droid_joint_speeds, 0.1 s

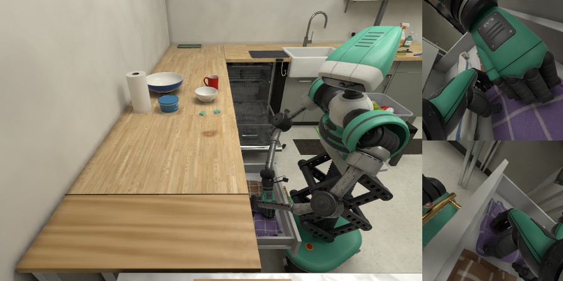R joints 52 18 -99 73 76 -25 -43, 335 67 489, -1 1 -100, -2 100 1, 46, tips 15 16 124, 21 77 126, 4 76 125, -12 78 122, -27 80 110. L joints 41 24 -65 61 85 -45 -78, 437 64 490, 0 1 -100, -2 100 1, 45, tips 15 -17 124, 21 -78 125, 4 -77 125, -13 -78 121, -27 -80 109. Torso joints 184. Base. Camera 634 891 1557, 3 -82 -57, -100 -3 -1

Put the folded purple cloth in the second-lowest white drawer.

[0.01, 0.02, 0.00, 0.04, -0.04, -0.01, 0.05, 0.52, 0.001, 0.010, 0.001, 0.000, 0.000, 0.000, 0.000, 0.000, 0.000, 0.000, 0.000, 0.000, 0.000, 0.000, 0.000, 0.00, 0.04, 0.00, 0.06, -0.01, -0.01, 0.04, 0.52, 0.000, 0.000, 0.000, 0.000, 0.000, 0.000, 0.000, 0.000, 0.000, 0.000, 0.000, 0.000, 0.000, 0.000, 0.000, -0.001, 0.000, 0.000, 0.00]
